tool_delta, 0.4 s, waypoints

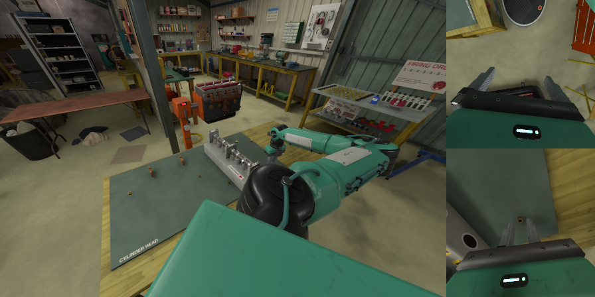R 291 616 652, 0 100 0, 94 0 35, 26. L -420 90 -222, 1 100 0, 17 -1 -98, 110. Base. Head -66 38. Camera 664, 0 62 78, 100 0 0

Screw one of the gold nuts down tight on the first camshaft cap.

R501500521500500499500 L500500500 B500500500 E500500
